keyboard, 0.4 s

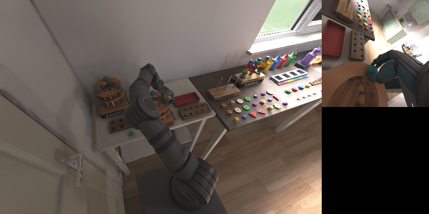R 39 576 534, -1 100 0, 94 0 -35, 23, tips 11 21 104, 20 57 106, 5 57 106. Base. Camera 743, 0 76 64, 100 0 0

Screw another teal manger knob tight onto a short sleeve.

> a1 q23 z14 thumb 0 -8 0 index 0 10 -1 middle 0 9 0
